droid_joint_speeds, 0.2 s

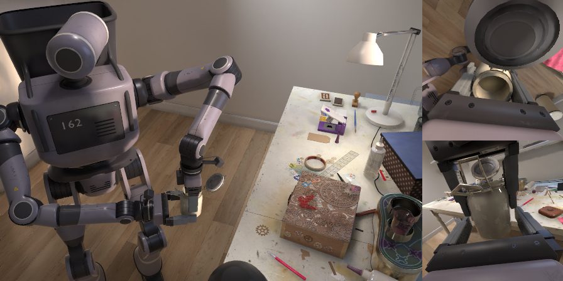R joints 50 0 -85 75 -114 -3 -16, 421 240 117, 27 96 -5, 96 -27 -1, 94. L joints -56 137 45 109 -70 63 125, 422 243 150, 0 -3 -100, 96 -28 1, 72. Torso joints 341. Camera 1210 -53 995, -73 34 -59, 42 91 0

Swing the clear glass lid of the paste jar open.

[-0.31, 0.46, 0.30, 0.61, -0.07, 0.26, -0.22, 0.00, 0.07, -0.30, -0.15, -0.13, -0.02, 0.09, -0.46, 0.35, 0.000]
